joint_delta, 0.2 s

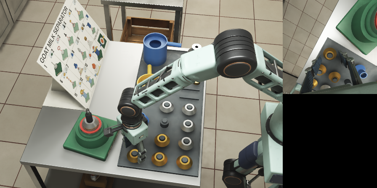R joints -22 42 -16 99 16 42 -49, 533 82 914, -1 0 -100, 71 -70 0, 69. Torso joints 412. Base. Camera 391 712 2028, 11 -62 -78, -99 -16 -2

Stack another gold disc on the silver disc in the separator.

R504516507501505482497500 B500500500
